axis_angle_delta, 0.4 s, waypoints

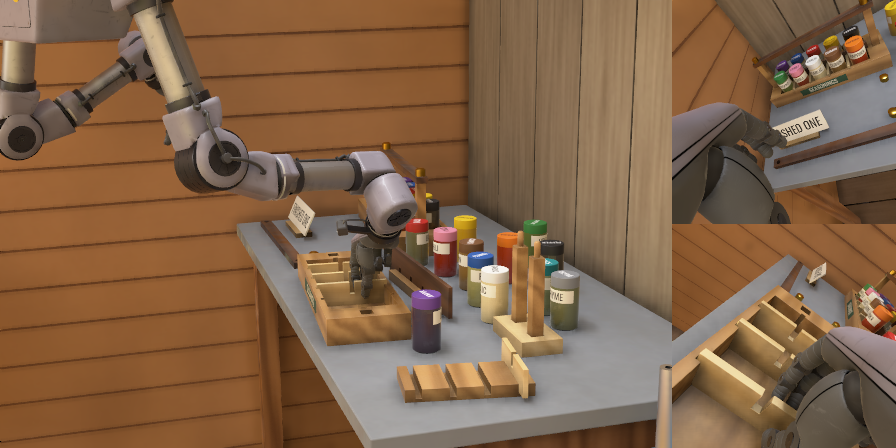R 432 -249 44, -1 10 -99, 42 90 9, 24, tips 15 28 124, 22 67 125, 5 66 125, -11 41 64, -27 38 58. L 385 300 266, 0 0 -100, -100 0 0, 96, tips 15 12 123, 26 -105 124, 5 -106 125, -16 -106 122, -40 -102 103. Base. Camera -602 -1616 588, 56 79 -24, 81 -59 -3

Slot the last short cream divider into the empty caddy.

right position: 0.2 -1.4 5.0; rotation: -0.57 -0.82 -0.05 0.8; thumb: 0.0 0.0 0.0; index: 0.0 0.0 0.0; ring: 0.0 0.0 0.2; little: 0.0 0.0 0.1
left position: 0.0 0.0 0.0; thumb: 0.0 0.0 0.0
base: 0.0 0.0 0.0
